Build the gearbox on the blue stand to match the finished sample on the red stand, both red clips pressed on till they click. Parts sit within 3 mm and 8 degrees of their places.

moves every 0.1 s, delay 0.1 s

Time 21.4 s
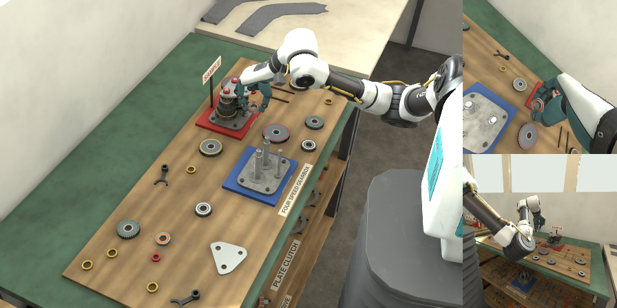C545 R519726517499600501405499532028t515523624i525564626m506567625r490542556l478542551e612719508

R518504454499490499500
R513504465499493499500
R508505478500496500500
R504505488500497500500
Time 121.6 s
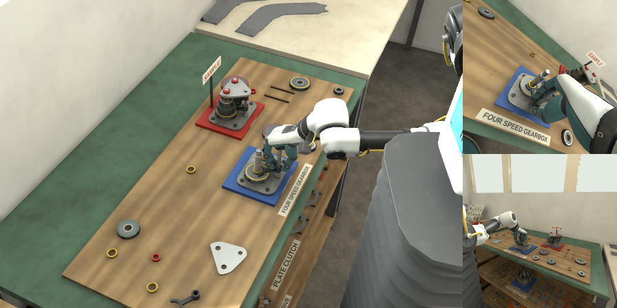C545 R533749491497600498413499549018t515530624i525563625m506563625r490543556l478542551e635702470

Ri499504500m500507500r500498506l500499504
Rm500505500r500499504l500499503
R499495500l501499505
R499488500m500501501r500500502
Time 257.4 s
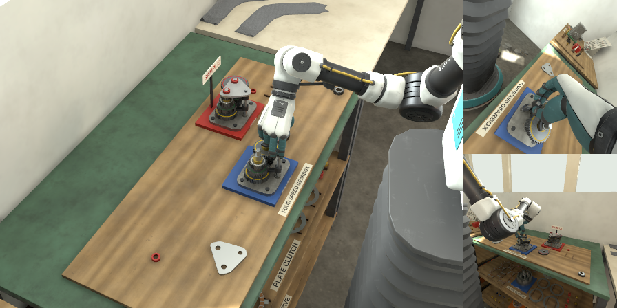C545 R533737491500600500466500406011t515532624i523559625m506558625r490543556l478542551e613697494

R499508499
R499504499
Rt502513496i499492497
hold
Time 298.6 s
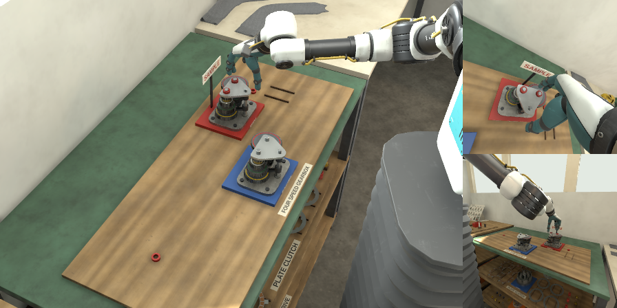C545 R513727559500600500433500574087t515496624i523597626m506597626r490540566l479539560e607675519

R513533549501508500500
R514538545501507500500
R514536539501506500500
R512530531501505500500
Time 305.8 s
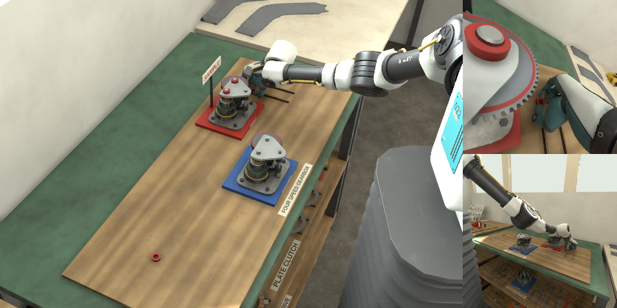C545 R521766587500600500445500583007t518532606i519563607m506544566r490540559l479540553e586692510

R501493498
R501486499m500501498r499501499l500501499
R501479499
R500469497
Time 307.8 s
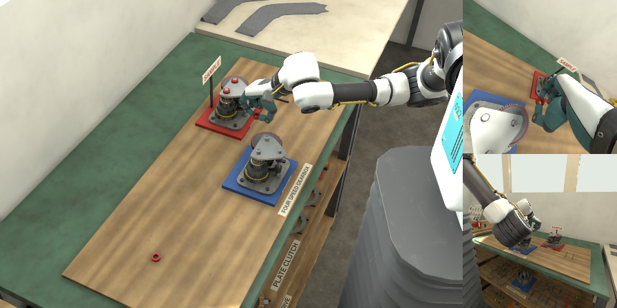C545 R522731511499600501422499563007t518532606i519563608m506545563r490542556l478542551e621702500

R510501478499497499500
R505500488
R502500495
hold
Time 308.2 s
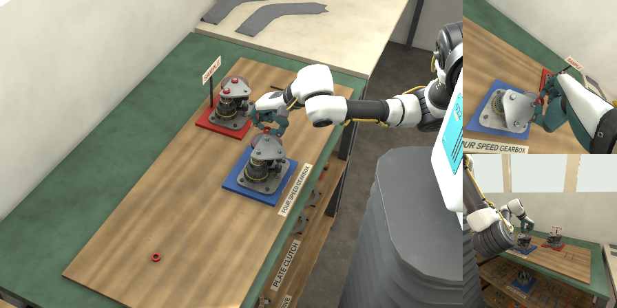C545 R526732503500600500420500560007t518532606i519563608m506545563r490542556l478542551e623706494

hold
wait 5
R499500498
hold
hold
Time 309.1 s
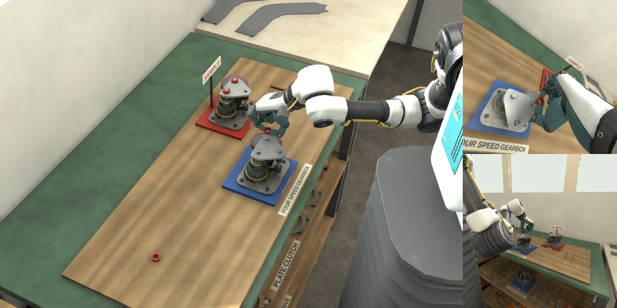C545 R526732503500600500420500560007t518532606i519563608m506545563r490542556l478542551e623706494

hold
R499500498
R499502498500499501500
R499508498
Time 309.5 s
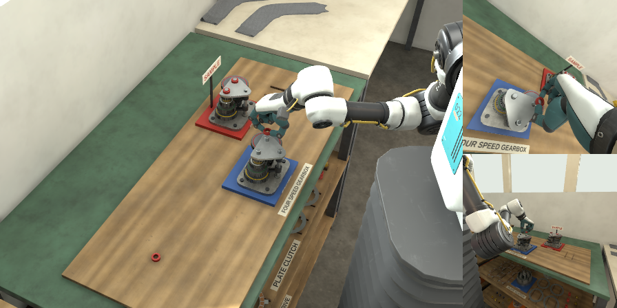C545 R526733503500600500420500560007t518532606i519563608m506545563r490542556l478542551e623707493

R500513499
R500512499
R499507499
R499505499
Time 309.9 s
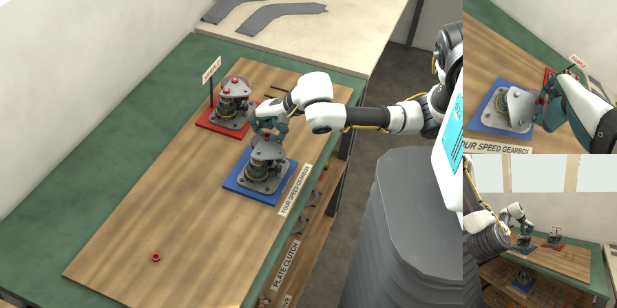C545 R526737503499600500419500559007t517532606i519563608m506545563r490542556l478542551e624707491

R499503498
R500502498
R500503498
R499503499
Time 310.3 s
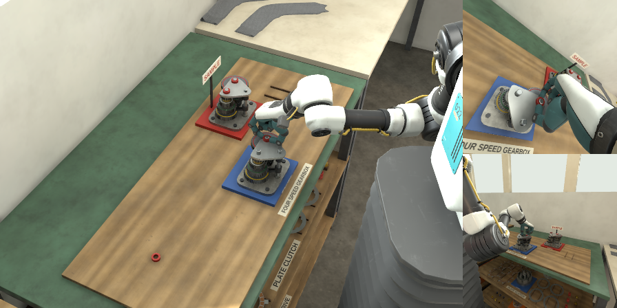C545 R526739503499600500419499559007t517532606i519563607m506545563r490542556l478542551e625708490

R499503499
hold
hold
R500500498
R500498498
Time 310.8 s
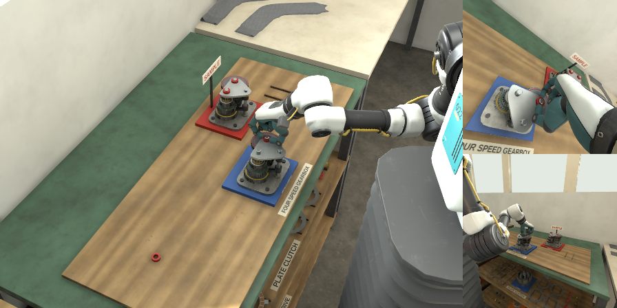C545 R526739503499600500419499559008t517532606i519563607m506545563r490542556l478542551e625708490

R499496498
R499495498
hold
Rt502509496i501490495r500501500
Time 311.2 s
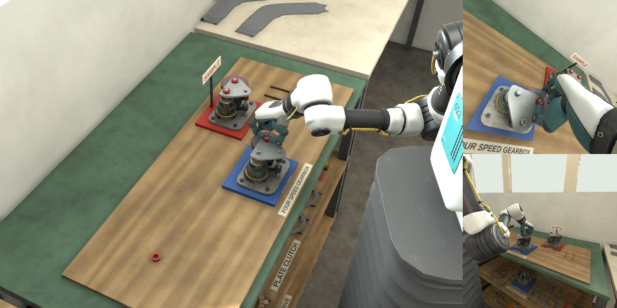C545 R526738503500600500419500559007t517532606i519563608m506545563r490542556l478542551e624708490

hold
hold
R500499499
hold
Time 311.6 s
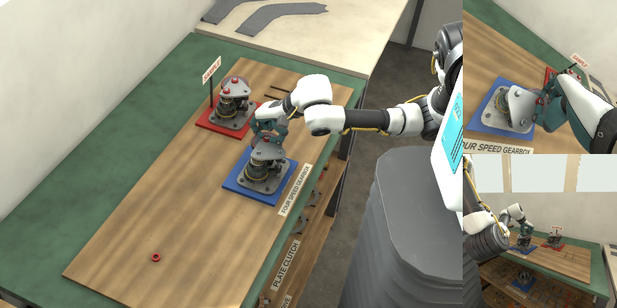C545 R525738503499600500419500559007t517532606i518563608m506545563r490543556l478542551e624708490

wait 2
Rt501506498i501494497
Rt500501500i500499500
Rt500498500i500502500
Rt500496501i500504500
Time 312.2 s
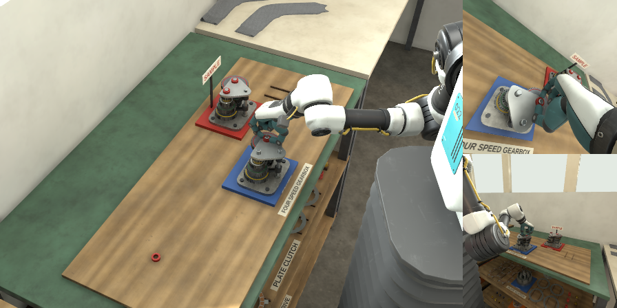C545 R526738503499600500419500559009t517531606i518564608m506545563r490543556l478542551e625708490

Rt499494501i499506499m500500502r500499501l500499501
Rt499495500m500499506r500500503
Rm500500506r500499504l501498505
Rt500499499m500500506r500497504l501499504
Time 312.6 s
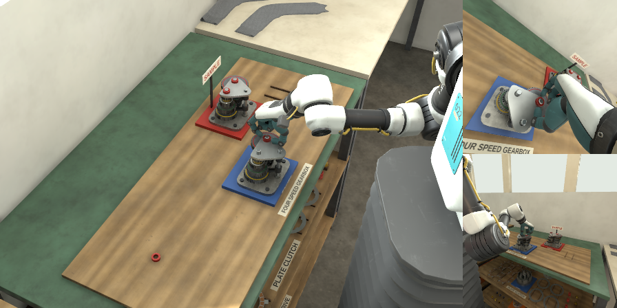C545 R526738503499600500419500559017t516525607i517570608m506544568r490542559l478540553e625708490

R499496498m500500505r500498505
R499489498i500499500m500499504r500499505l501499503
R496482495500498500500
R488478487500493500500m500500501l500499502
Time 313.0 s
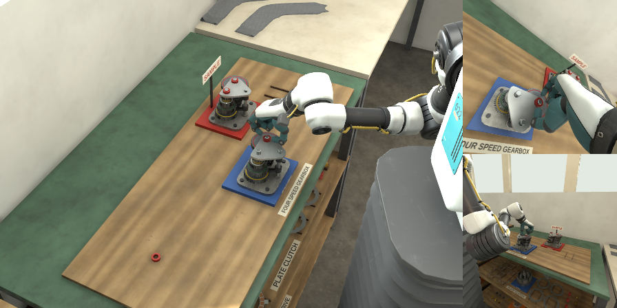C545 R525735502499600500419500559017t517525606i517569608m506543573r490540565l479539557e623707491

R478480476500487500500m500500501r500500501l500500502
R468488465500481500500r500500501
R461497458500478500500
R458504455500476500500
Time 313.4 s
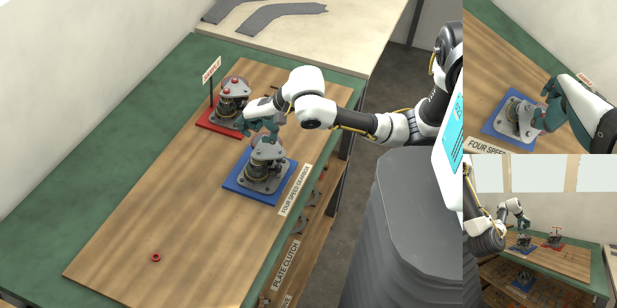C545 R514730490499600500407500538017t517525606i517569608m506543574r490540566l479539559e609715476

R459509456501476500500
R460512457501476500500
R460514457500476500500
R460515457500476500500
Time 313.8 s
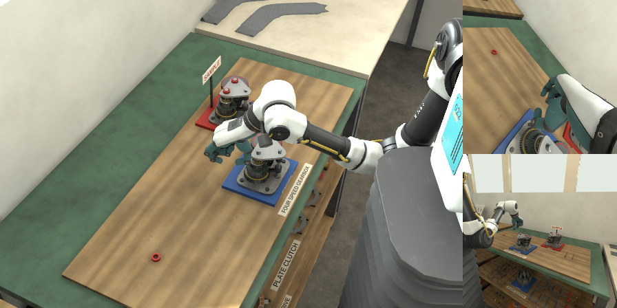C545 R497735473500600500400500505017t517525606i517569608m506543574r490540566l479539559e592717458

R461517457500476501500
R462518457500477501500
R463520458500477501500
R462521458499477500500
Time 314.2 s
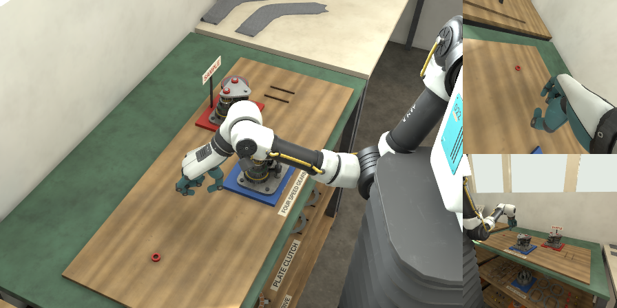C545 R480743455500600500404500471017t517525606i517569608m506543574r490540566l479539559e578712448

R462522459500477500500
R463523459500478501500
R465523461500479501500
R472519468500483501500
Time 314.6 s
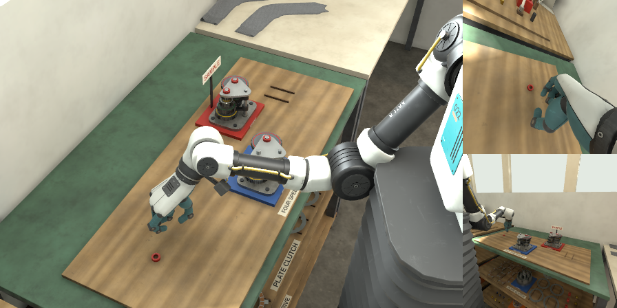C545 R464753439500600500418501443017t517525606i517569608m506543574r490540566l479539559e561703444

R478513476500487501500
R486509484499491501500
R492505491500495501500
R498502497500498500500
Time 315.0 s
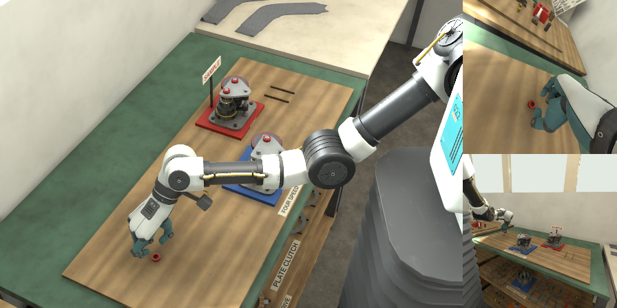C545 R457758432500600500427500431017t517525606i517569608m506543574r490540566l479539559e550694443

hold
hold
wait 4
R502498500
R503498500
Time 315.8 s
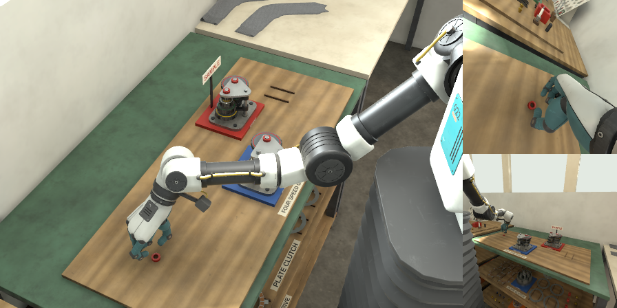C545 R457758432500600500428500431017t517525606i517569608m506543574r490540566l479539559e550694443

hold
R502498499
hold
hold
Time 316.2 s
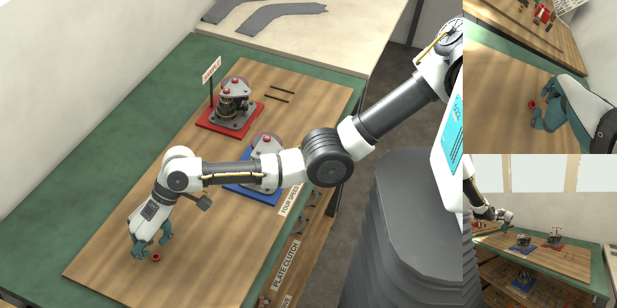C545 R458758432500600500428500431017t517525606i517569608m506543574r490540566l479539559e551694443

R501503498
R501508498
R501512498
R500514499500501501500
R500513500
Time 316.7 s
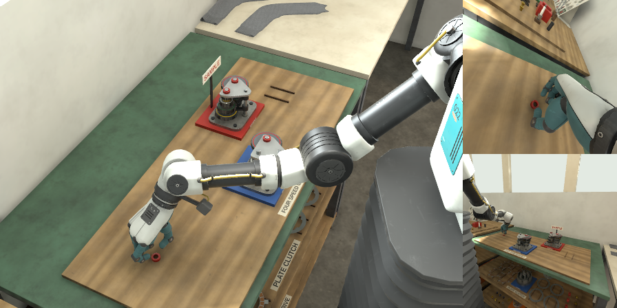C545 R458762431500600500428500431017t517525606i517569608m506543574r490540566l479539559e549693443

R501510500
R501505499
R501503499
R501500499
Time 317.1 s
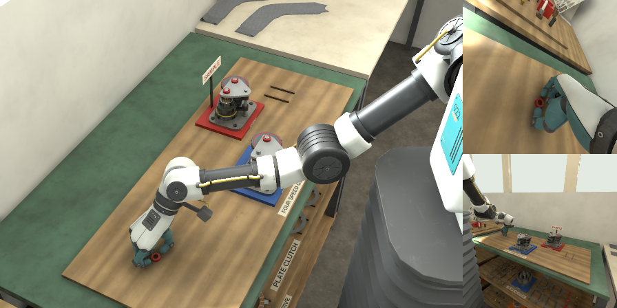C545 R457766431500600500427499432017t517525606i517569608m506543574r490540566l479539559e548692444

hold
hold
Rt501511500i501489500
R502499499t500502500i500498500
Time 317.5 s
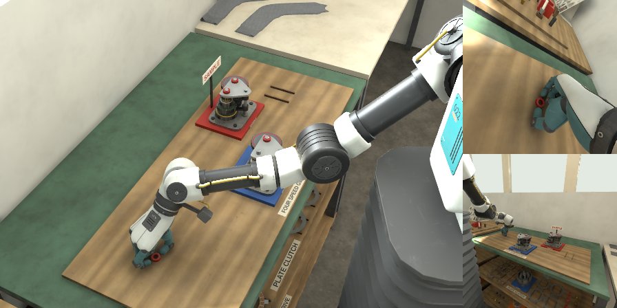C545 R457766431499600500427499432014t517527606i517567608m506543574r490540566l479539559e548692444

Rt501505498i501496498m500500497r500500498l500501498
Rt501506497i501494497r500500497l501500497
Rt501508497i501493497m500500497r500500497l501501497
Rt501507498i501493498m500500497r500500497l501501497
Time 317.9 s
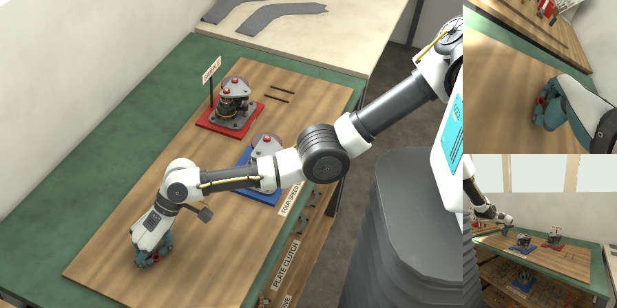C545 R458767431500600500427499432007t518531605i518563607m506543571r490540563l479539556e548692444

Rt500508497i501492497m500500497r500500497
Rm500500497r500500497l500500498
Rt501508497i502491497m500500497r500500497l500500498
Ri502491496m500500497l500500498
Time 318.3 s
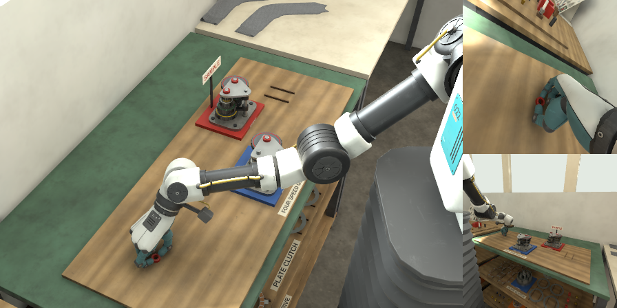C545 R458766431499600500427499432007t517532606i518563607m507544567r490540560l479540554e548692444

Rm500500497r500501497l500501498
hold
Rm500501498l500501499
R502497499m500501498r499501499l500501499
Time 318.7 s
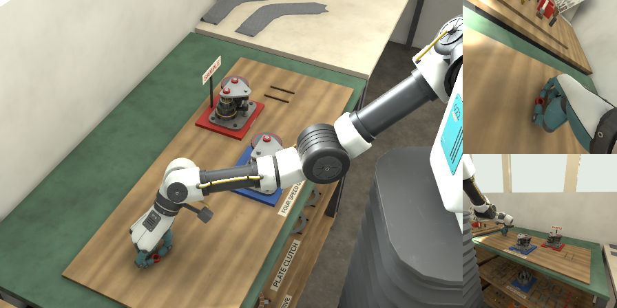C545 R458766431499600500427499432007t518532606i518563608m507544564r491541557l479541552e548692444

R502494499
R501487499
R500479499r500502499
R503472503500498500500
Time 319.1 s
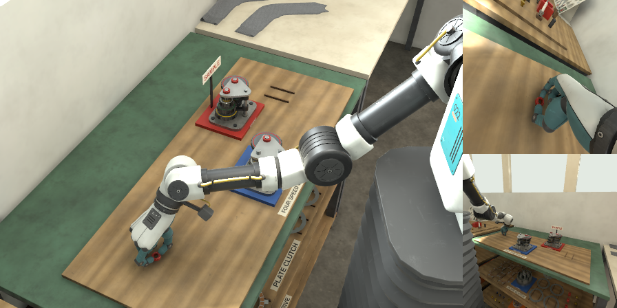C545 R458762431499600500427499432007t518532606i518563608m507545563r490542556l478542551e550694443

R510466509500496500500
R522464520500492500500
R535468533500487499500
R544473542500484499500
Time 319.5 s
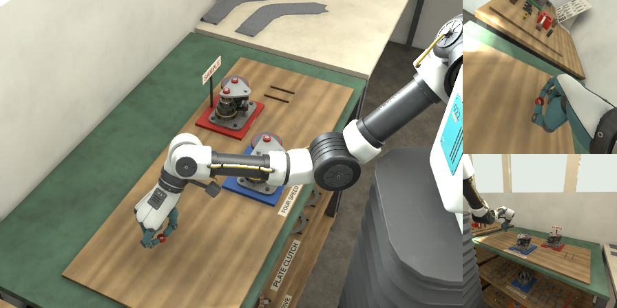C545 R466749439499600500435499424007t518532606i518563608m507545563r490543556l478542551e558701448

R547475546500482499500
R548477547500482499500
R549478548500481499500
R549481547500481499500
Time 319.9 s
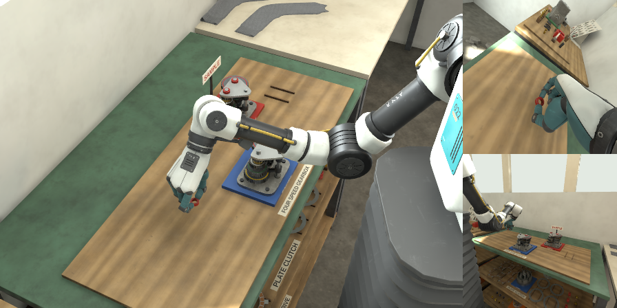C545 R485740458499600500455500411007t518532606i518563608m507545563r490543556l478542551e569707466

R549483547500481499500
R549485548500481499500
R549488548500481499500
R546490545500483499500
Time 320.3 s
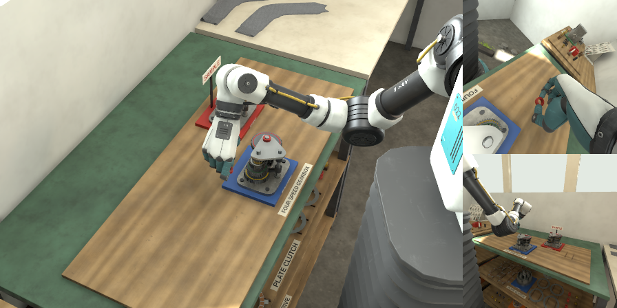C545 R505734477499600501480501402007t518532606i518563608m507545563r490543556l478542551e583704491

R539492537499486499500
R529494527499489499500
R519496517499493499500
R510497509500496499500
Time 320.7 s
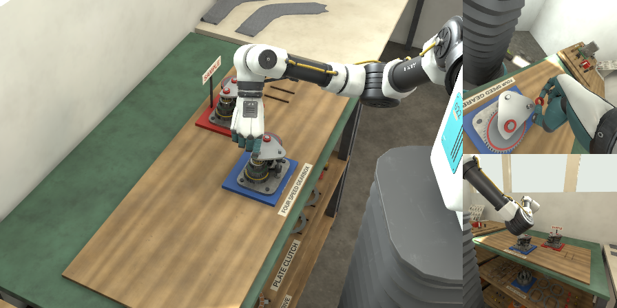C545 R518732489499600500496500400007t518532606i518563608m507545563r490543556l478542551e593696508

R504498504
hold
hold
hold
hold
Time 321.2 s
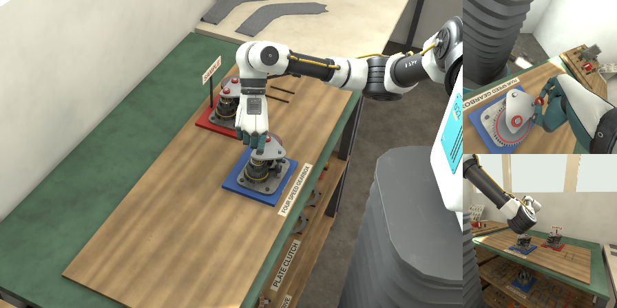C545 R519732490500600500498500400007t518532606i518563608m507545563r490543556l478542551e594695509

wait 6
R499500498
R498502498
R499507499
R500511499
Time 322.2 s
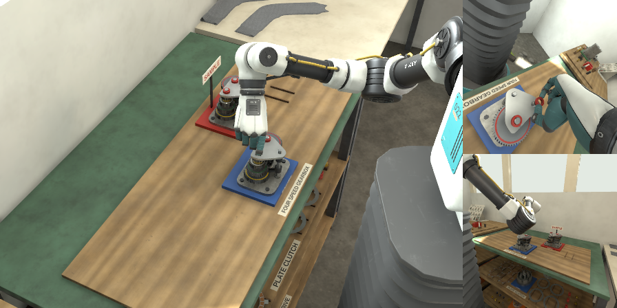C545 R518734490500600500498500400007t518532606i518563608m507545563r490543556l478542551e593696508

R501510499
R500506499
R500504499
R500505499
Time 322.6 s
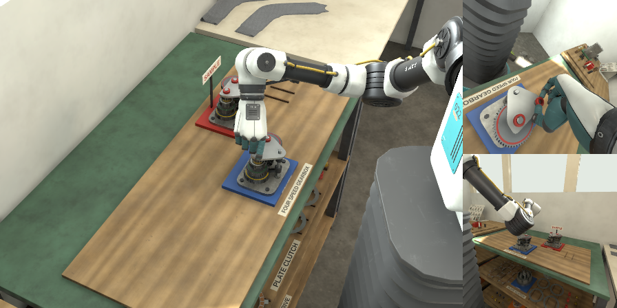C545 R518737490500600500498500400007t518531606i519562607m507545563r490543556l478542551e593697506

R500504499
R500503499
R500503498
hold
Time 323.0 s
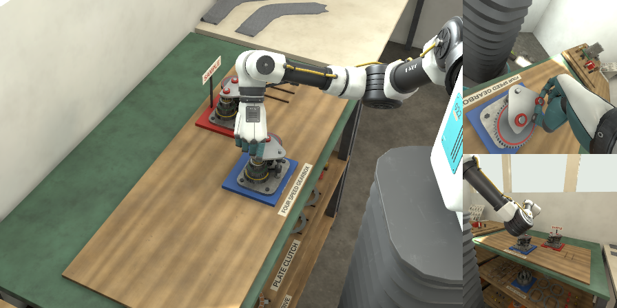C545 R518739490500600500498500400008t518531606i519562607m507545563r490543556l478542551e593698505

hold
hold
R501500499
R501498499
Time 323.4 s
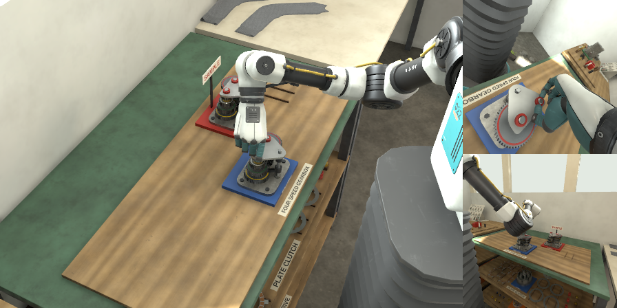C545 R518739490500600500498500400008t518531606i519562607m507545563r490543556l478542551e593698506

R500496499500500500500
R500496499
R500496498
hold
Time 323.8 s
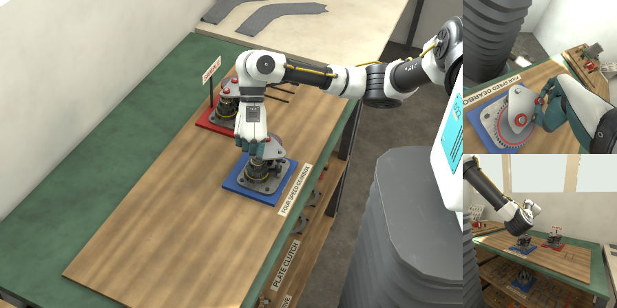C545 R518738490500600500498500400008t518531606i519562607m507545563r490543556l478542551e593698506

hold
R500498499
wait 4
Rt499509496
hold
hold
hold
Rt500504498i501496498
Rt500499500i500501500
Rt500497500i500502500
R500499499t499495500i499504500
Rt498489501i498511500m500499503r500498502l500499502
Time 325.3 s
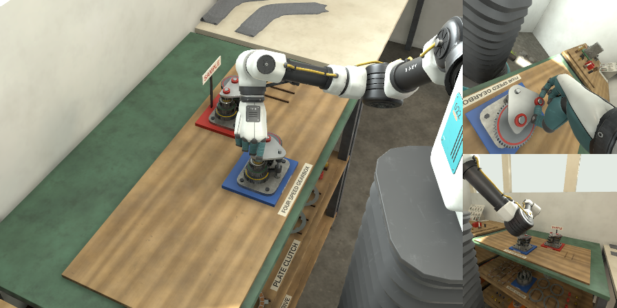C545 R518738490500600500498500400012t518528606i518565608m507545563r490543556l478542551e593697506

Rt498488502i498513500m500499507r500499504l500499503
Rt498491501m500499508r500498507l501497504
Rt499496499m500500506l501499505
Rm500500504r500500504
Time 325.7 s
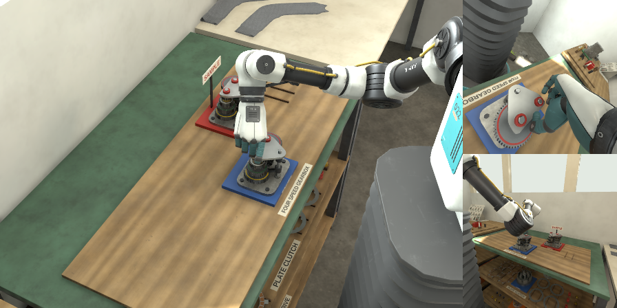C545 R518738490500600500498500400029t516516608i516577608m507543571r490541562l479539555e593697506

Rm500500503r500500502l500500503
R500494499r500500502
R500487498l500500502
R500475498r500499501
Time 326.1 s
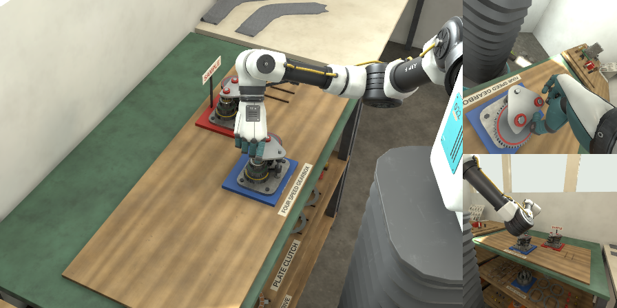C545 R518736490500600500498500400029t516516607i516578608m507543574r490541565l479539559e593697507

R501464499r500499501
R500458500
R500456499
R500462499
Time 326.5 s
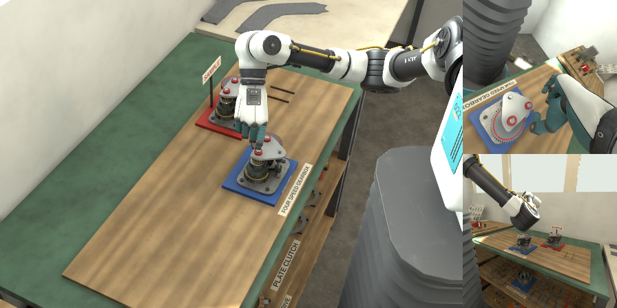C545 R518721490499600500498500400029t516516607i516578608m507543574r490540566l478540559e592689514

R500471499
R500483499
hold
hold
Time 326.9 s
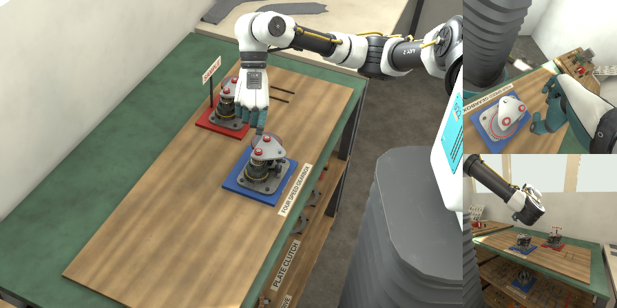C545 R518713490500600500498500400029t516516607i516578608m507543574r490540566l478540559e591685517

hold
hold
hold
hold
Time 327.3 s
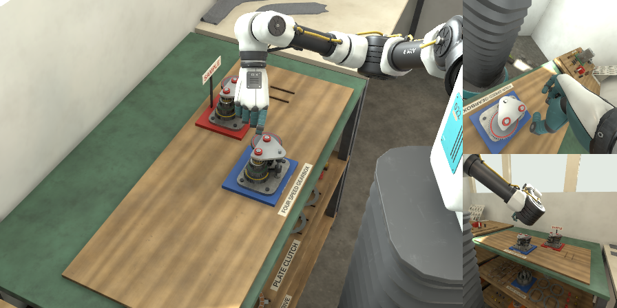C545 R518713490500600500498500400029t516516607i516578608m507543574r490540566l478540559e591685517

hold
hold
hold
hold
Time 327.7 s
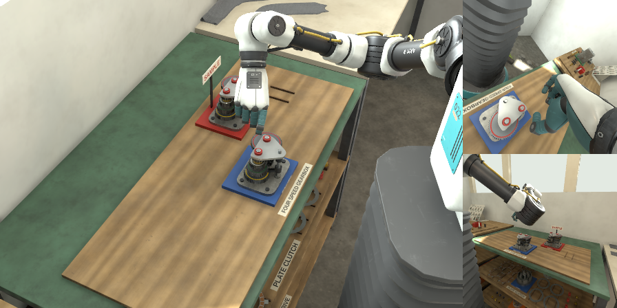C545 R518713490500600500498500400029t516516607i516578608m507543574r490540566l478540559e591685517

done
